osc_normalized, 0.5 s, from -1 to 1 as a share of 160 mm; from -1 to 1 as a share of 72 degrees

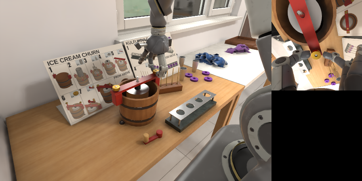R 537 -270 189, 0 -1 -100, 92 -39 1, 36, tips 0 -31 158, 30 125 157, 0 29 160, -30 124 157. Camera 102 248 503, 63 -57 -52, -67 -74 -1

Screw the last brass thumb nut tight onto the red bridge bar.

[0.000, 0.012, -0.001, -0.001, 0.005, 0.820, 0.65, 0.000, 0.027, 0.002, 0.000, 0.000, 0.000, 0.000, -0.032, 0.001, 0.000, 0.000, 0.000]
